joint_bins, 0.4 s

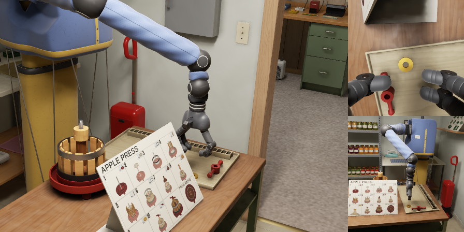R joints 95 17 -124 74 -60 13 -36, 902 -115 112, -1 0 -100, -100 -7 1, 45, tips 0 -35 158, 15 33 160, -15 33 160. Torso joints 845. Camera 1908 -1496 948, -58 72 -37, 77 64 5

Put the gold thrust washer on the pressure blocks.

113 122 122 113 139 125 124 77 128 128 128 128 128 128 128 128 128 131
